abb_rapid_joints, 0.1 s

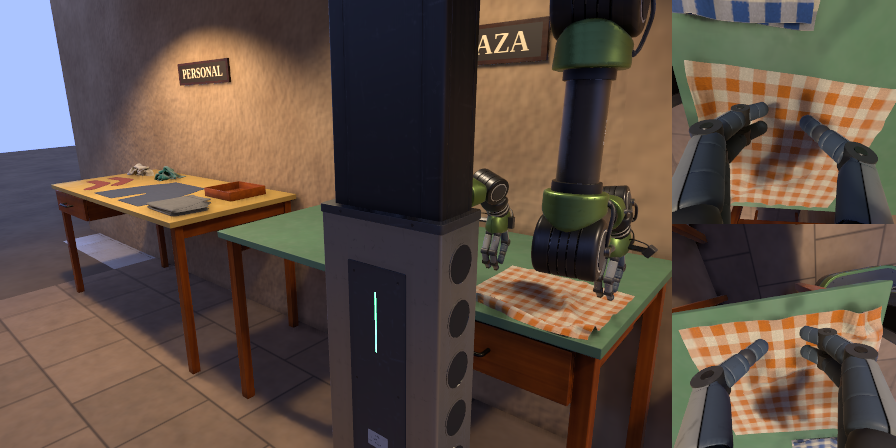R joints -6 -12 109 -8 -57 -167, 447 -201 874, 0 1 -100, -100 7 0, 34, tips 0 -26 146, 12 25 147, -12 25 146. L joints -21 -7 104 -16 -60 -154, 461 90 877, 0 1 -100, 100 1 1, 34, tips 0 26 146, 12 -25 146, -12 -26 147. Torso joints 730. Base. Camera -775 -500 1355, 69 67 -26, 69 -72 -4
T_ROB_R: MoveAbsJ [-6.4,-12.3,108.6,-8.0,-57.1,-167.4], vmax, fine, tool0;
T_ROB_R: g_MoveTo 34.3;
T_ROB_R: Set_thumb [0.0,-26.1,145.5];
T_ROB_R: Set_index [11.5,25.3,147.0];
T_ROB_R: Set_middle [-11.5,25.3,146.4];
T_ROB_L: MoveAbsJ [-21.4,-6.9,103.7,-16.4,-59.9,-154.3], vmax, fine, tool0;
T_ROB_L: g_MoveTo 34.3;
T_ROB_L: Set_thumb [0.0,26.0,145.5];
T_ROB_L: Set_index [11.5,-25.1,146.5];
T_ROB_L: Set_middle [-11.5,-25.5,146.7];
Set_torso [729.6];
Set_base [0.0,0.0,0.0];

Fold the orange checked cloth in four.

T_ROB_R: MoveAbsJ [-6.9,-12.2,108.7,-8.5,-57.3,-166.9], vmax, fine, tool0;
T_ROB_R: g_MoveTo 34.9;
T_ROB_R: Set_thumb [0.0,-26.8,145.6];
T_ROB_R: Set_index [11.5,26.0,146.6];
T_ROB_R: Set_middle [-11.5,25.8,146.5];
T_ROB_L: MoveAbsJ [-21.0,-7.1,103.8,-16.0,-59.8,-154.6], vmax, fine, tool0;
T_ROB_L: g_MoveTo 34.7;
T_ROB_L: Set_index [11.5,-25.8,146.5];
T_ROB_L: Set_middle [-11.5,-25.7,146.7];
Set_base [0.6,1.4,0.1];
